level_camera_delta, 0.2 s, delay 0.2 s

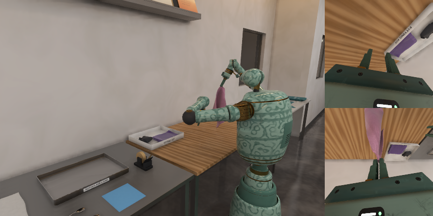R 529 209 1833, -39 91 15, -41 -3 -91, 5. L 261 476 1561, -18 91 38, -88 -32 36, 38. Base. Camera 706, 0 22 98, 100 1 0

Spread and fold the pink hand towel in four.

R500500500500500500502 L500500500 B500500500
